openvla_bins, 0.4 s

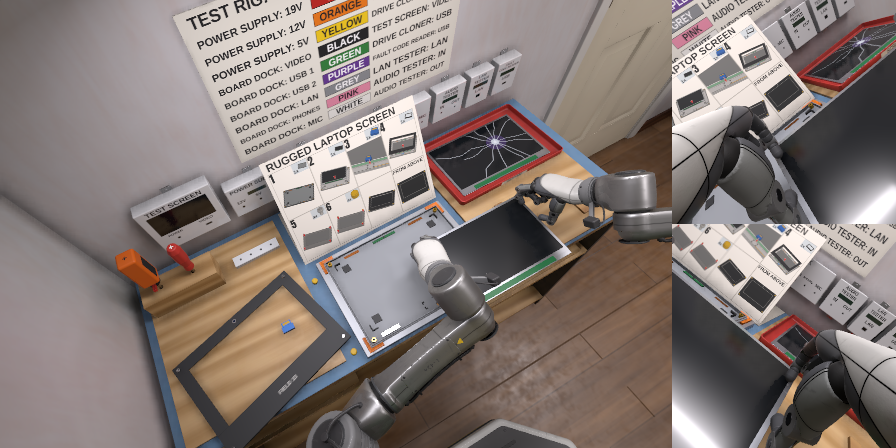R 493 -33 972, -5 48 87, -64 -69 34, 27, tips 15 21 122, 17 81 123, 6 47 80, -11 43 72. L 228 98 921, 14 38 91, 28 87 -40, 26, tips 15 -21 122, 17 -81 124, 7 -47 80, -11 -44 71. Base. Camera 1726, -10 -52 -85

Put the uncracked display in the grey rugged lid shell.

62 135 132 128 128 128 30 128 128 128 128 128 128 128 128 128 128 128 128 63 134 132 128 128 128 28 128 128 128 128 128 128 128 128 128 128 128 128 128 128 128
